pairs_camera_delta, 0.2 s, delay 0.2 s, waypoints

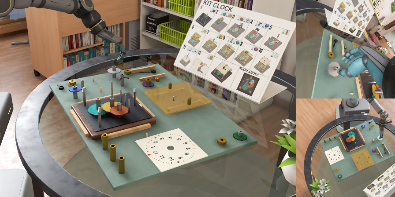R -128 -154 1398, -3 87 49, 99 9 -11, 27, tips 13 19 104, 20 59 105, 5 60 105. Base. Camera 649, 3 -87 -49

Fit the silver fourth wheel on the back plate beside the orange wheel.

position x=+0 y=+19 z=+8 rotation rx=+0.0 ry=+0.3 rz=+0.0 grip=+1 thumb thumb_x=+0 thumb_y=+0 thumb_z=+0 index index_x=+0 index_y=+0 index_z=+0 middle middle_x=+0 middle_y=+1 middle_z=+0 | base forward=+0 left=+0 turn_left=+0.0
